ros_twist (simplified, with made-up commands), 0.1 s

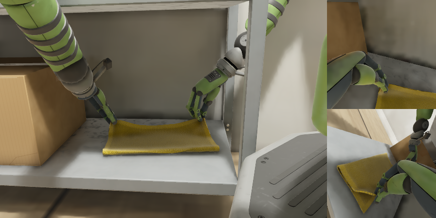R 611 -118 206, 34 -5 -94, 23 97 3, 0, tips 15 29 146, 23 45 145, 7 44 144. L 776 103 205, -9 -48 -87, -99 15 2, 0, tips 15 -33 146, 22 -42 143, 6 -47 145. Camera 46 469 498, 75 -58 -31, -62 -78 -3

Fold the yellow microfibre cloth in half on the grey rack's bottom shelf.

right_twist: {linear: {x: -0.070, y: 0.044, z: 0.077}, angular: {x: 0.12, y: -0.04, z: 0.11}}
right_gripper: {position: 0.000}
right_thumb: {thumb_x: 0.000, thumb_y: 0.000, thumb_z: 0.000}
right_index: {index_x: 0.000, index_y: 0.000, index_z: 0.000}
right_middle: {middle_x: 0.000, middle_y: 0.000, middle_z: 0.000}
left_twist: {linear: {x: -0.080, y: 0.054, z: 0.077}, angular: {x: -0.11, y: -0.05, z: 0.00}}
left_gripper: {position: 0.000}
left_thumb: {thumb_x: 0.000, thumb_y: 0.000, thumb_z: 0.000}
left_index: {index_x: 0.000, index_y: 0.000, index_z: 0.000}
left_middle: {middle_x: 0.000, middle_y: 0.000, middle_z: 0.000}
